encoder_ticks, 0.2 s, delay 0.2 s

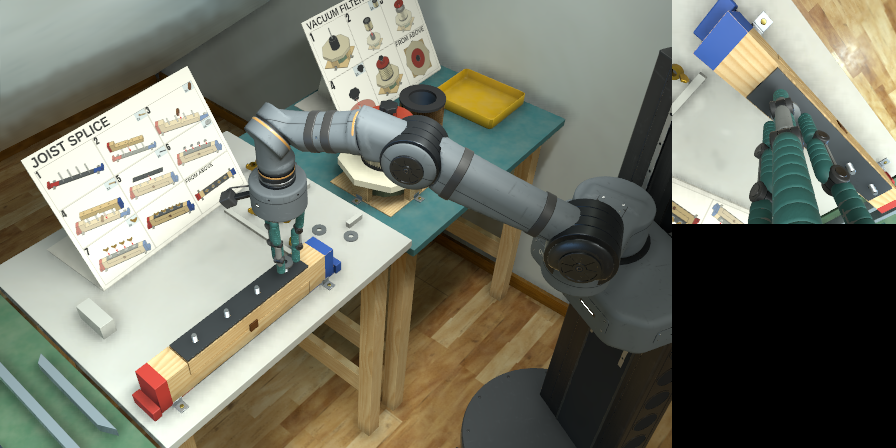R joints -33 75 63 40 -28 92 85, 569 -252 113, 0 0 -100, -45 90 0, 29. Torso joints 708. Base. Camera 820 678 1107, -26 -68 -69, -93 36 -1
1667,2904,2761,2506,1733,3095,3010,29,708,0,0,2048

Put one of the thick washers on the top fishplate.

1659,2915,2772,2506,1746,3079,3012,19,708,0,0,2048
